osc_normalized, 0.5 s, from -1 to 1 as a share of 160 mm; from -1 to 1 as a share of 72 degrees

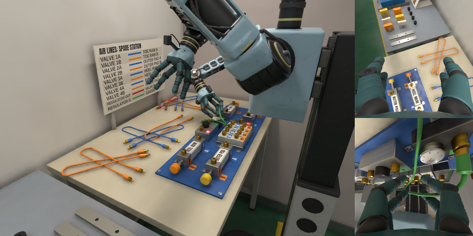R 318 -180 100, -70 33 -64, -43 -90 0, 26, tips 18 -21 131, 19 21 131, -19 21 131, -19 -21 131. L 346 201 314, 22 60 -77, 94 -35 0, 112, tips 19 66 131, 19 -66 131, -19 -66 131, -19 66 131. Base. Camera -11 738 495, 47 -79 -40, -86 -50 -2

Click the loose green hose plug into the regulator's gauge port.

[0.006, -0.004, -0.004, 0.000, 0.000, 0.000, 0.55, 0.000, 0.000, 0.000, 0.000, 0.003, 0.000, 0.000, 0.000, 0.000, 0.000, 0.000, 0.000, 0.000, 0.000, 0.000, 0.000, 0.000, 0.000, -1.00, 0.000, 0.000, 0.000, 0.000, 0.000, 0.000, 0.000, 0.000, 0.000, 0.000, 0.000, 0.000, 0.000, 0.000, 0.000]
